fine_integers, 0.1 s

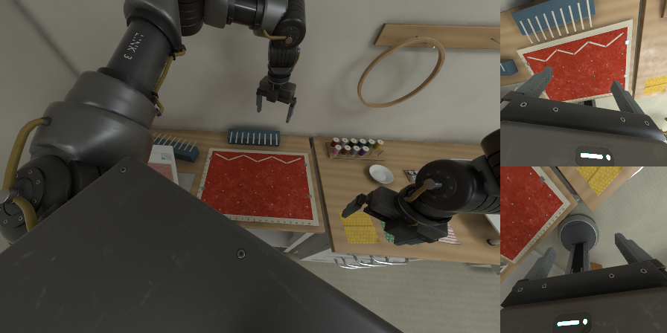R 353 -155 1108, 0 0 -100, 0 -100 0, 110. L 593 236 1111, 0 0 -100, 3 -100 0, 110. Base. Head 32 56. Camera 109 37 1520, 47 30 -83, 53 -85 0
35331,-15482,110836,-31393,-4,-30,11000,59343,23585,111089,31404,543,4,10962,0,0,0,5580,9782

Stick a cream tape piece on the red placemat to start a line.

35447,-15477,110796,-31394,-4,-15,11000,61855,23679,106354,31329,2184,3,7301,-3,0,0,5573,9779
